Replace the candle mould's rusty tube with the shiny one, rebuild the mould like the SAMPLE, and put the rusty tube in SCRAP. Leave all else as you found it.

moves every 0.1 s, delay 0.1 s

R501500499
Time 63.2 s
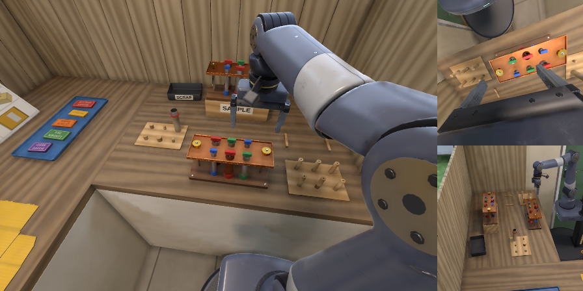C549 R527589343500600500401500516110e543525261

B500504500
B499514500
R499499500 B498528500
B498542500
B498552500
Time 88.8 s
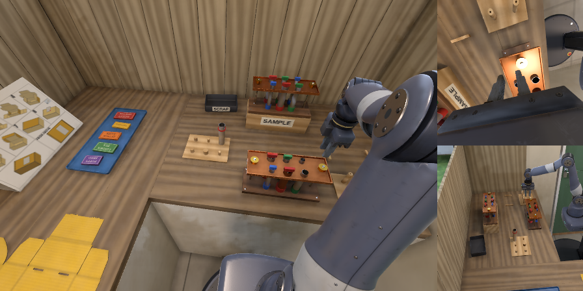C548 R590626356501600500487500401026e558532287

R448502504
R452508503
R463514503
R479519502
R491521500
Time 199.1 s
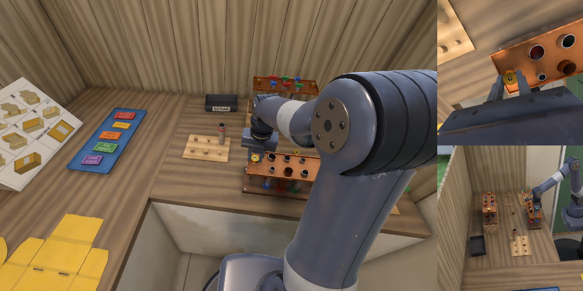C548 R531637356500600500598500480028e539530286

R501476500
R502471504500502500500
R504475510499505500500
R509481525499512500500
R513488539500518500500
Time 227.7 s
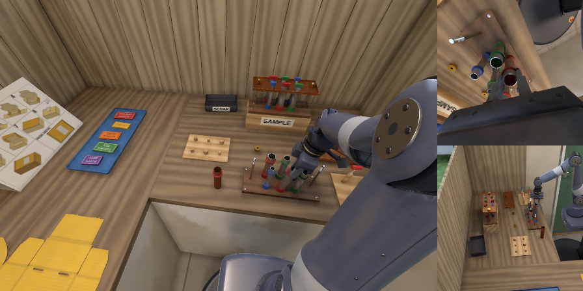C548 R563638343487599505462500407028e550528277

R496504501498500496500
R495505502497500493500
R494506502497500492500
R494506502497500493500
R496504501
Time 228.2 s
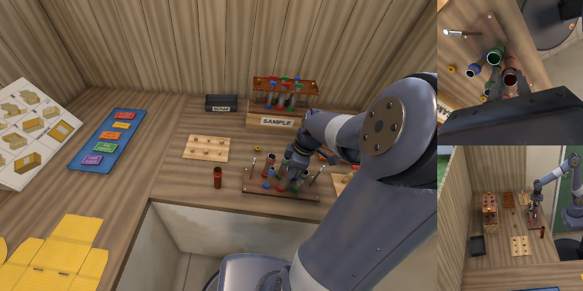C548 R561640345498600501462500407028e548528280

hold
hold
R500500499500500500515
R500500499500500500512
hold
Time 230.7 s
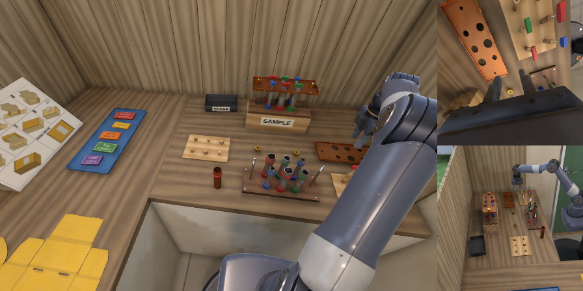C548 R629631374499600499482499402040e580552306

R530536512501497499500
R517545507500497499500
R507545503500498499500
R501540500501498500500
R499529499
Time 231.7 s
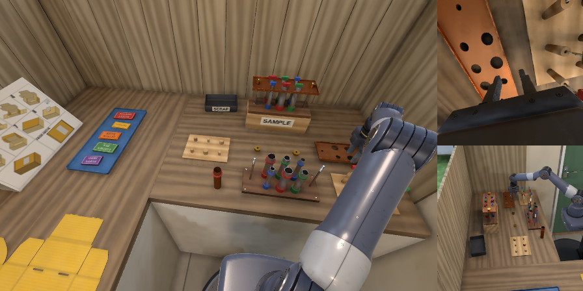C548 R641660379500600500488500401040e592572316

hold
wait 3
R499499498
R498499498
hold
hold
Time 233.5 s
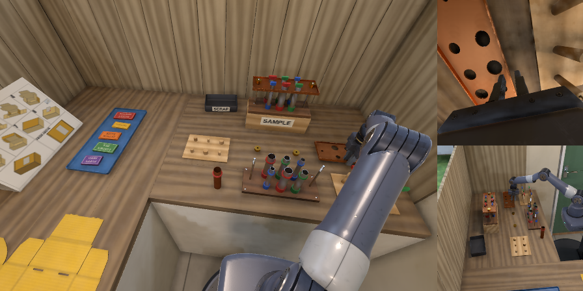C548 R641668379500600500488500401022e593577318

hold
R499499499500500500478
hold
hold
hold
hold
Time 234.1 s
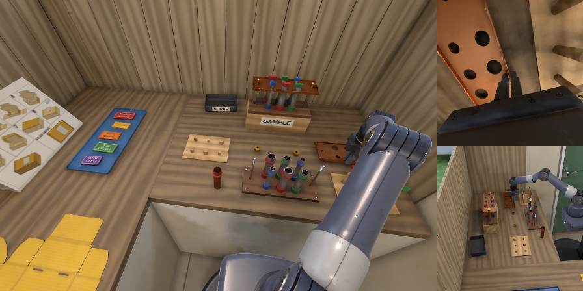C548 R641668379500600500488500401007e593576318

hold
R500498499
R500490499
R500480499
R500472500
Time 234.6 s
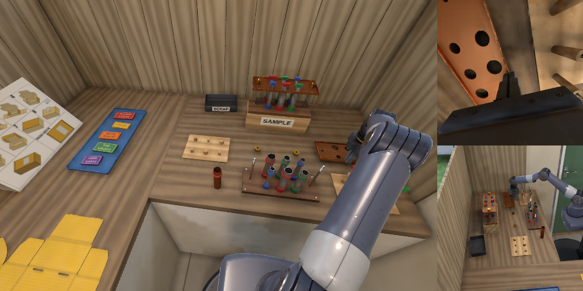C548 R641666379500600499488499401002e593576317

R500470500
R500473500
R500479500
R499487499
hold
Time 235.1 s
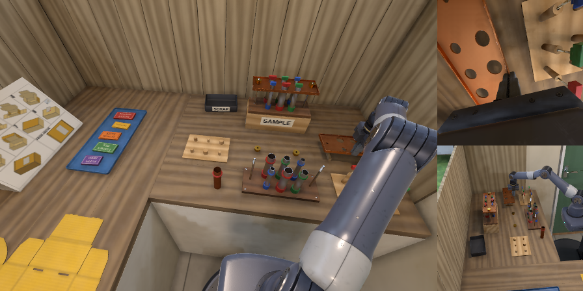C548 R641654379500600499488499401002e591571315

hold
R500498500
R500498500
hold
R500497499
R500489499
R499478499502501499500
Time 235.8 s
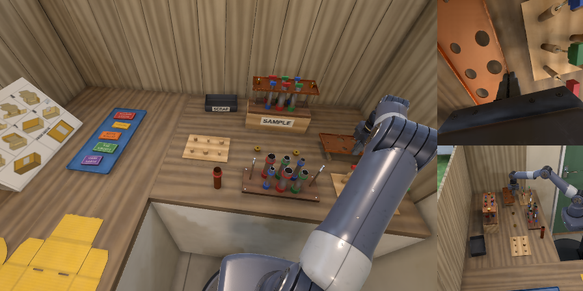C548 R641653379500600499488499401002e591571315

R498465499
R496458498501500500500
R489457495
R481463491
R470471487
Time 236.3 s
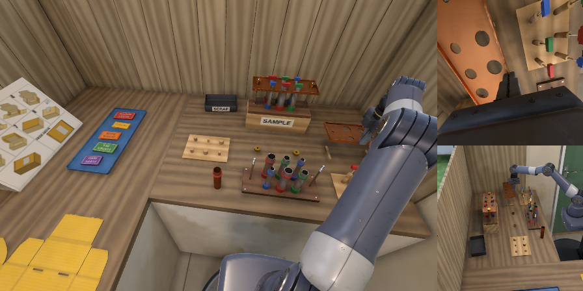C548 R640638377500600500487500401002e589565312

R461480483
R455489480
R453496479
R452500478
R451500478
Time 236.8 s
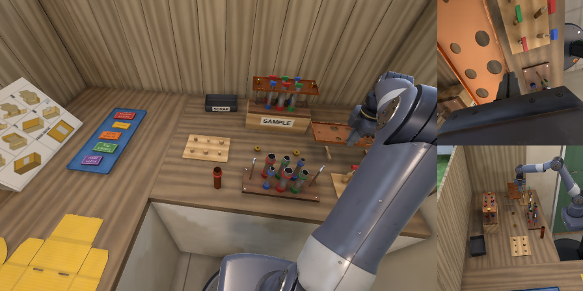C548 R618628369500600501488501401002e573544301

R450499478
R451499478
R452500478
R451500478
R450500478
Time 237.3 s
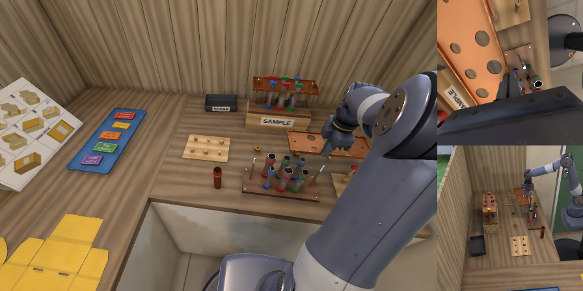C548 R589629356500600501488501401002e559533288

R451500479
R453500479500500500500
R454500479
R458500481
R464499484
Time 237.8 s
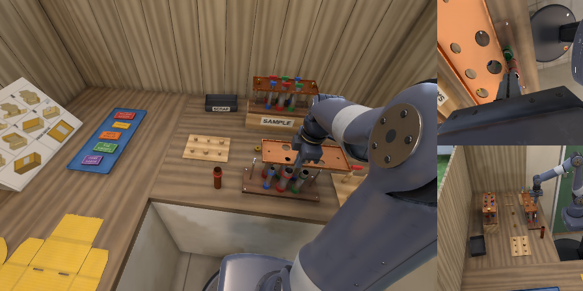C548 R563630344501600500488500401002e547527275

R474499488
R483499492
R492499497
hold
hold
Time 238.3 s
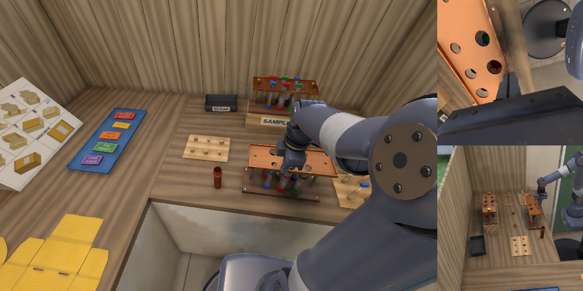C548 R552630340500600500488500401002e544526269

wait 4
R501499500
hold
R501499500
hold
hold
R500500499
R500502499
R500504499
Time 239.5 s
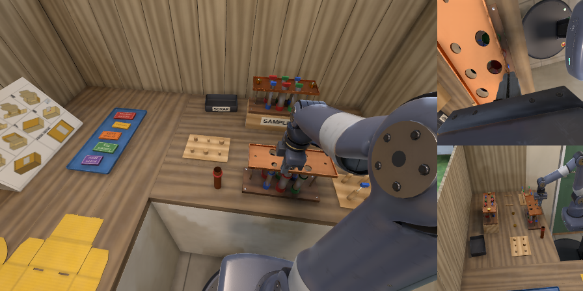C548 R552630340500600500488500401002e544526269

R500506500
R500507500
R500508500
R501509499
R501509499
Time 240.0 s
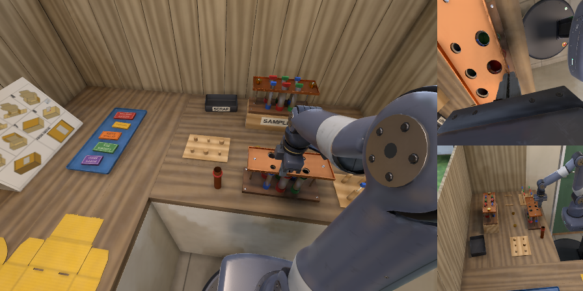C548 R552634340500600500488500401002e544526272

R501509499
R500509500
R500508500
R501505500
R501502499
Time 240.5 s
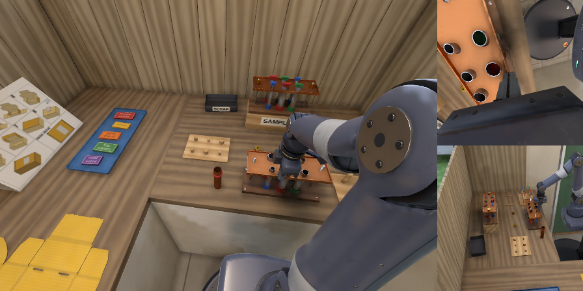C548 R552640340500600500488500401002e545527275

hold
hold
hold
R500500500500501500537
hold
hold
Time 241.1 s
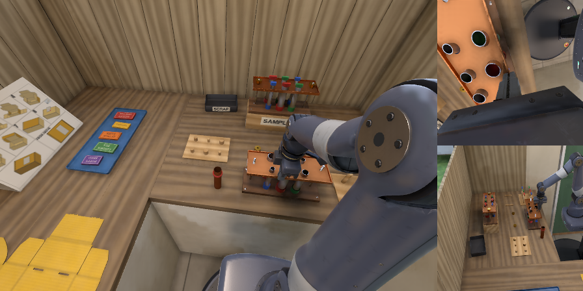C548 R552640340500600501487501401007e545527276

hold
hold
hold
hold
hold
R501494499
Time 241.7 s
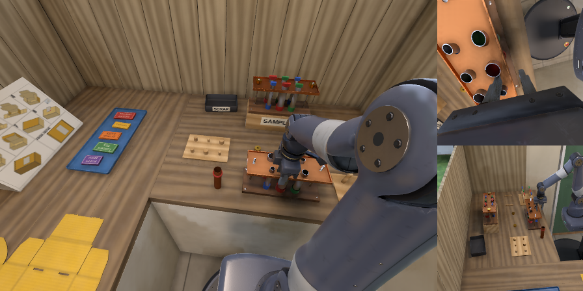C548 R552640340500600501487501401039e545527276

R501482499
R500473503
R499471509
R497476521
R496483535
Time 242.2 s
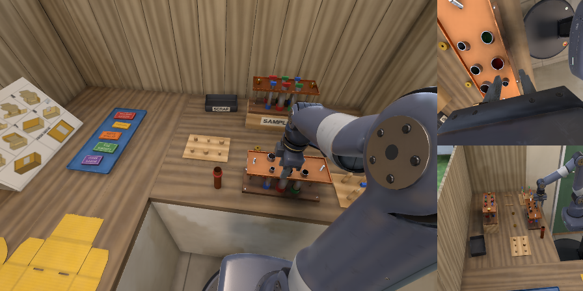C548 R552631342500600501487501401039e544526271

R495491546
R494497550
R494500550
R494500550
R494500550
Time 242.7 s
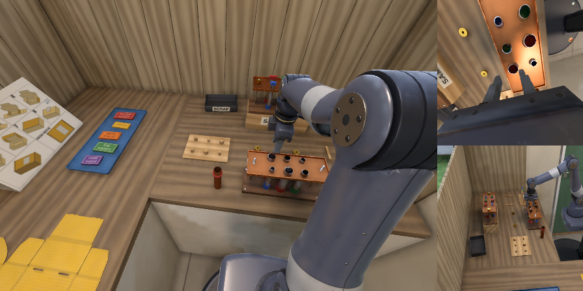C548 R549626365501600500487500401039e544532289

R494500551
R494504548
R495512543
R496523533
R498535522
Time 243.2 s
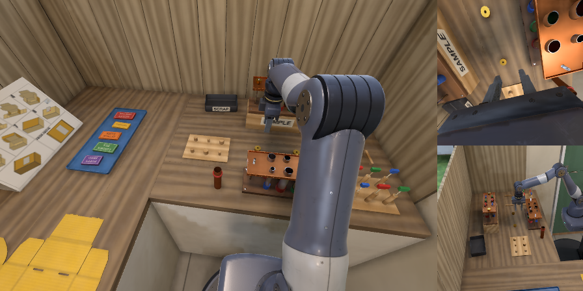C548 R545628392500600500487500401039e543545311

R499543511
R500547503
R500546499500499500500
R501540499
R501531499
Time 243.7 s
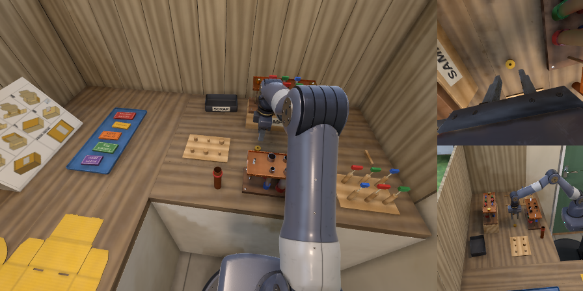C548 R544651398500600500488500401039e543556322

R501521498
R500512498
R500506499
hold
hold
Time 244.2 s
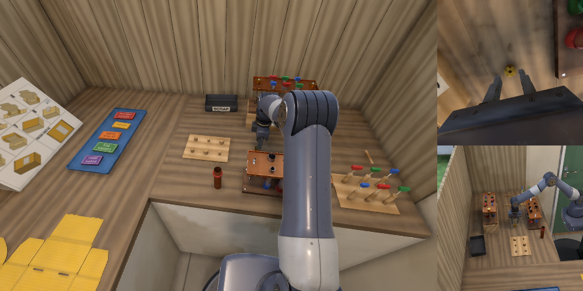C548 R544662398501600500488500401039e543560326

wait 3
R501498498
hold
hold
R500499499
hold
R500500499
R500506499
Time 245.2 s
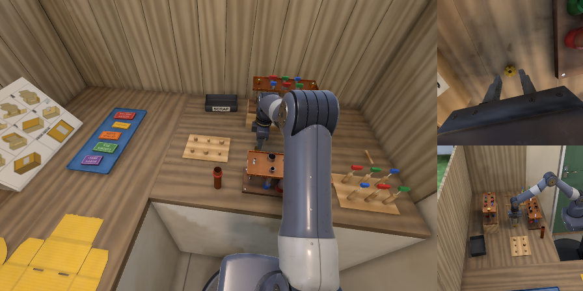C548 R544662398501600500488500401039e543560325

R500513499500501501500
R500515499
R501514499
R501511499
R501509499
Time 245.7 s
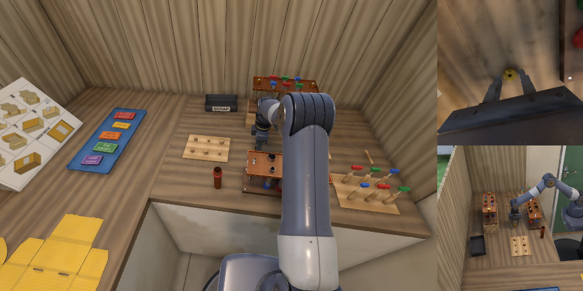C548 R544668398500600500487499401039e544563328

R500505499
hold
hold
hold
R501499499501500500481
hold
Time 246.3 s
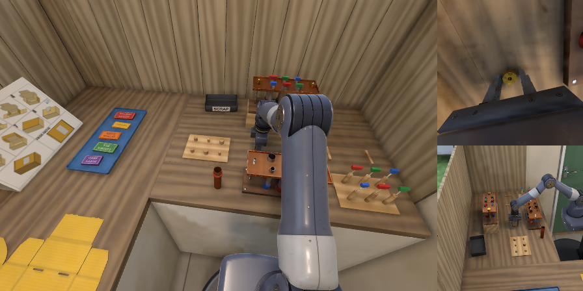C548 R544671398500600500487500401039e544564328

hold
hold
hold
hold
R500495499
R500487499
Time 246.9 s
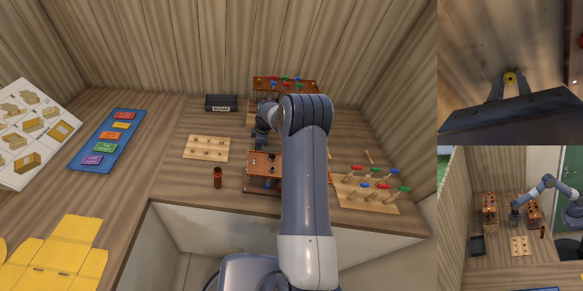C548 R544670398500600500487500401028e544564328

R500478499
R501470499
R501470499
R501476499
R500485499
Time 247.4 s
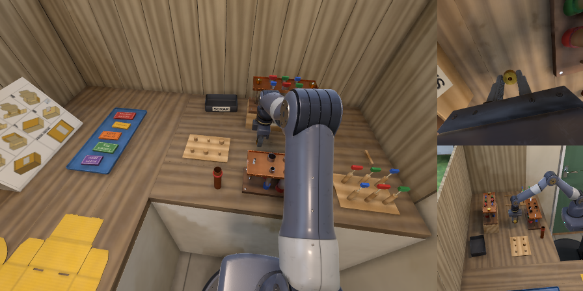C548 R544658398500600501487501401028e544559324

hold
R500498499
hold
hold
R501488499
R501475499500498500500
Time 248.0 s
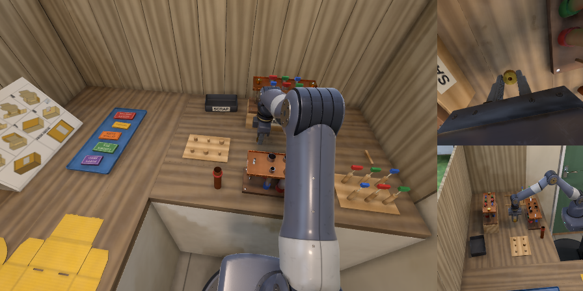C548 R544656398500600500487500401028e544557323

R500461499500491500500
R500453498500483500500
R498450493500476500500
R496452487500470500500
R493459476500467500500
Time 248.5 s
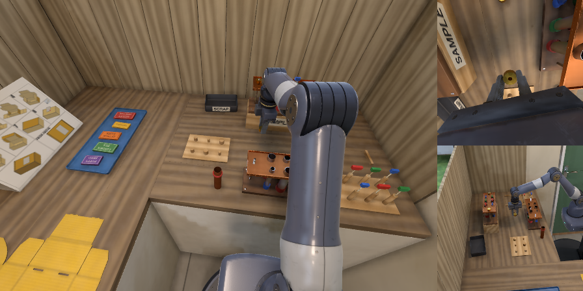C548 R544636397500600500510501401028e543550317

R490470465499466500500
R487481457499464500500
R485491452500461500500
R485497451500461500500
R485499453500462500500
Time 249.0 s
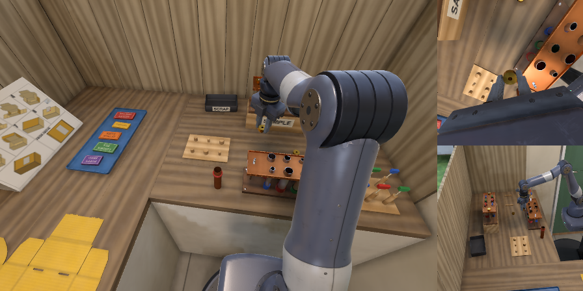C548 R538622378500600500570500428028e541536298

R487500458499466500500
R489500464499471500500
R493500474500480500500
R496500482500486500500
R498500491
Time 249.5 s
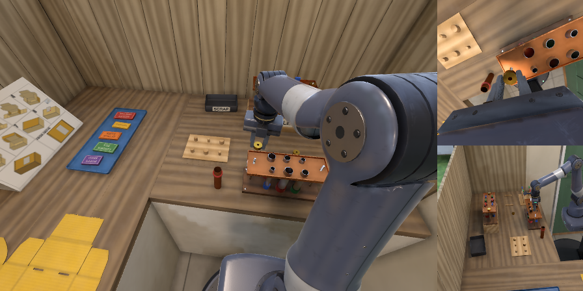C548 R532622358500600500598500478028e539529281

R500500497500498500500
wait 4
R500499500
hold
R501500500
hold
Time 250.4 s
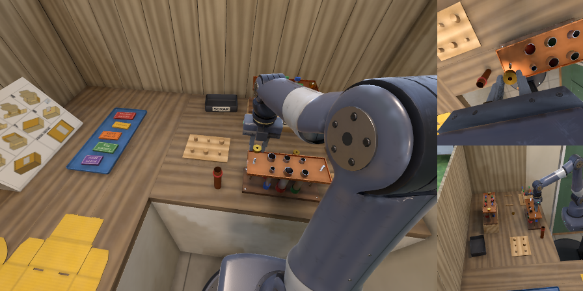C548 R531622356501600500599500484028e539528279

hold
hold
R501506499
R501513499
R501517499
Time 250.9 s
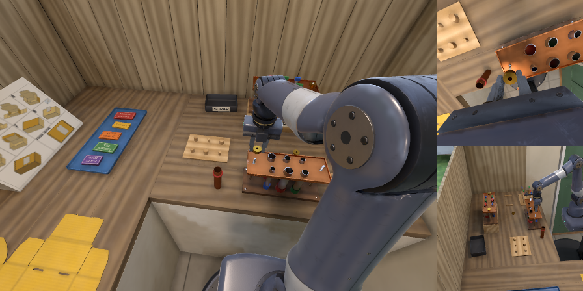C548 R531623356500600500599500484028e539528280

R500517499
R500514500
R501509500
R501507499
R501506499
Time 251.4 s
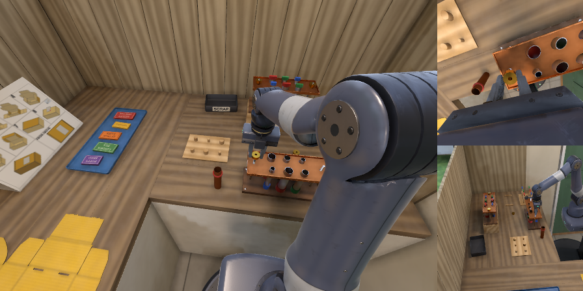C548 R531632356501600500599500484028e539529284

R500503499
hold
hold
hold
R501505500
R501511499500501501500
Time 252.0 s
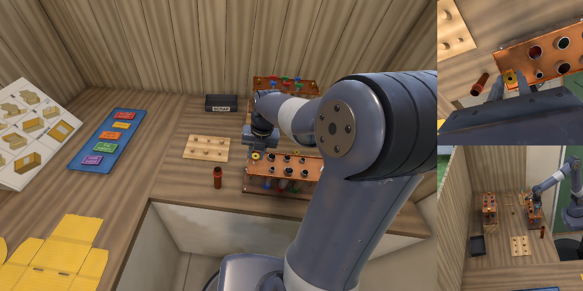C548 R531633356501600500599500484028e539530284

R500511499500508501500
R500506500500518500500
R500503499500535500500
R500501499500551500500
R500501499500557500500
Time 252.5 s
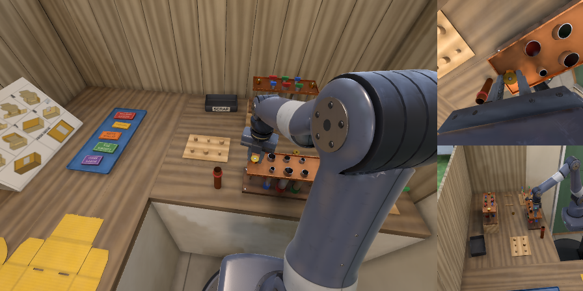C548 R531637356500600500590500456028e539531287

R500501499500559500500
R500501499500560500500
R500501499500560500500
R500501499500560500500
R500501499500560500500
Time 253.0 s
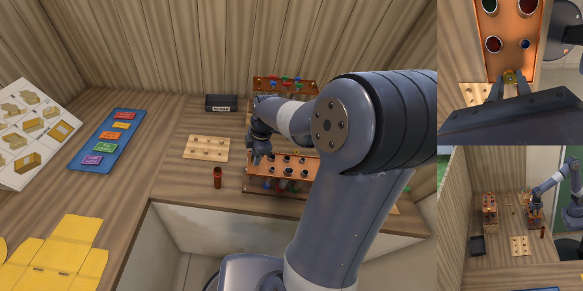C548 R531637356500600500504500400028e539531287

R500501499500559500500
R500501499500559500500
R500501499500560500500
R500501499500559500500
R500501499500560500500
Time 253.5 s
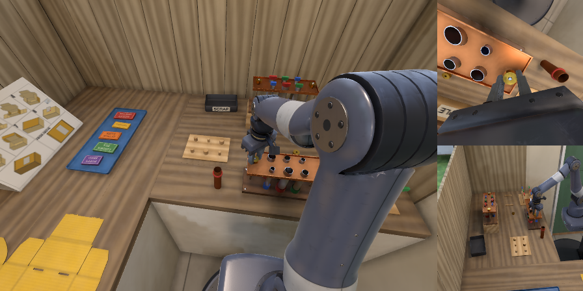C548 R531637356500600500412500452028e539531287

R500501499500559500500
R500501499500560500500
R500501499500559500500
R500501499500561500500
R500501499500559500500
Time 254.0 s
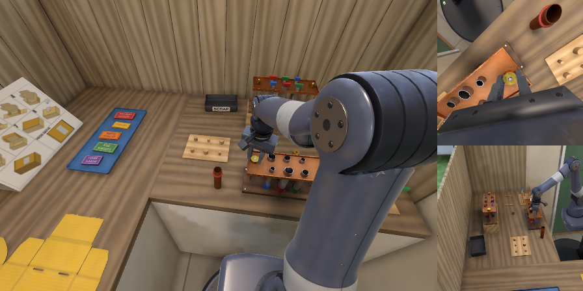C548 R531637356500600500412500547028e539531287

R500501499500560500500
R500501499500560500500
R500501499500560500500
R500501499500559500500
R500501499500560500500
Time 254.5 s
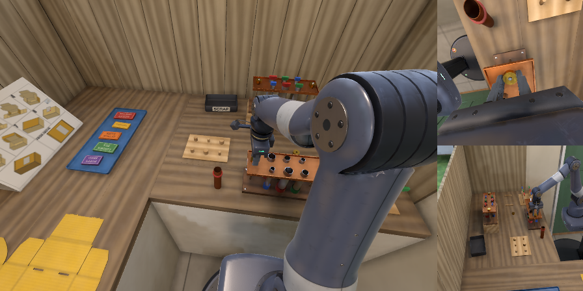C548 R531637356500600500514500599028e539531287

R500501499500558500500
R500501499500553500500
R500501499500543500500
R500501499500525500500
hold
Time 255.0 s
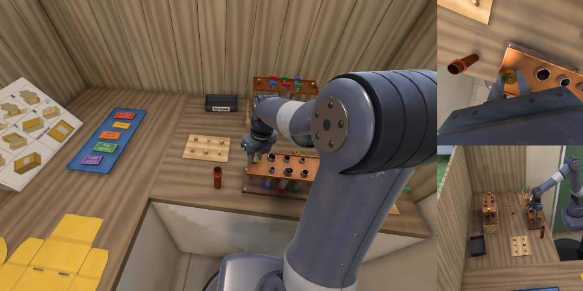C548 R531637356500600500587500549028e539531287

hold
hold
R500501499500500500514
R500501499500500500508
hold
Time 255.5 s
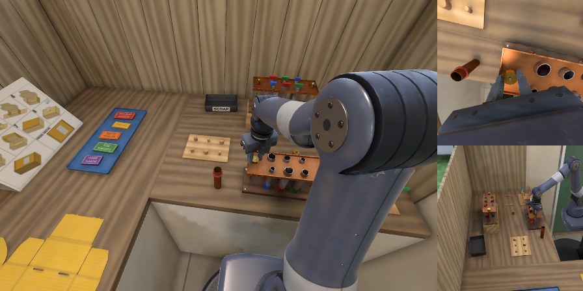C548 R531637356500600500593500536030e539531287

hold
hold
hold
R501500500500491500500
R501500500500473500500
R501499499500458500500
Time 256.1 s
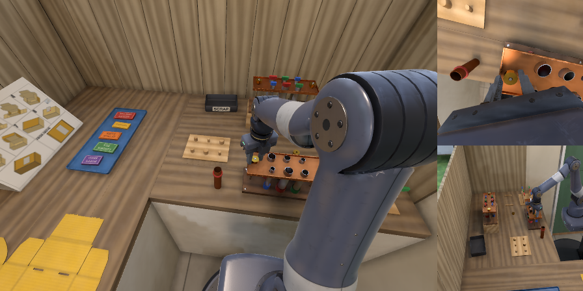C548 R531638356500600500591500541036e539531287

R500499499500448500500
R500499499500444500500
R501500500500443500500
R501500500500443500500
R501500499500443500500
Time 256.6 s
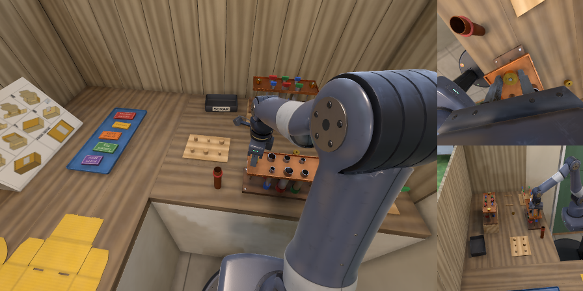C548 R531638356500600500532500595036e539531287

R500499499500442500500
R500499499500443500500
R501499500500444500500
R501500499500444500500
R501500499500442500500
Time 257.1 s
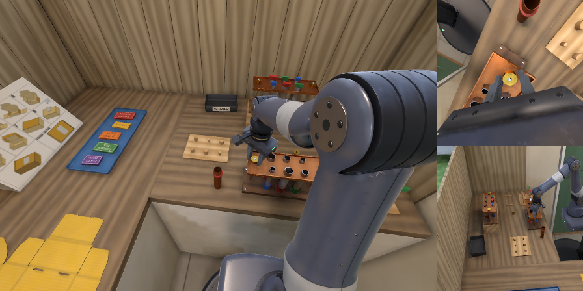C548 R531638356500600500425500566036e539531287

R500500499499442500500
R500499500499443500500
R501499500500443500500
R501499499500442500500
R501500499500442500500
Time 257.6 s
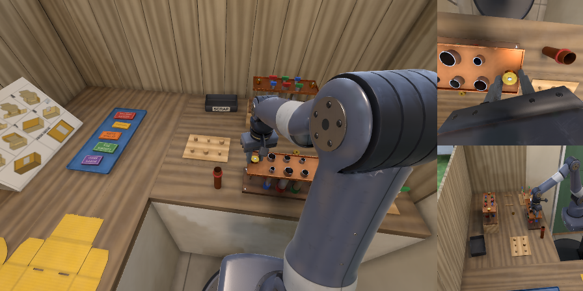C548 R531638356500600500406500466036e539531287

R500500499500443500500
R500500499500442500500
R501499499500443500500
R501499500500443500500
R501499500500442500500
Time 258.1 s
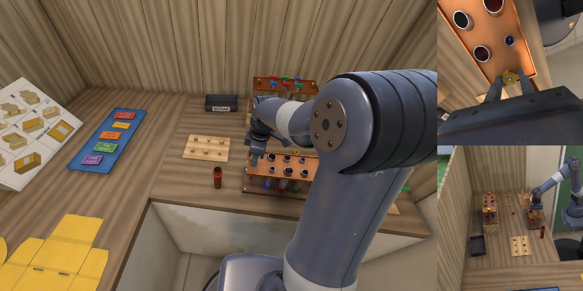C548 R531638356500600500485500401036e539531287

R500500499500444500500
R500500499500443500500
R501500499500443500500
R501499499500447500500
R501499499500454500500
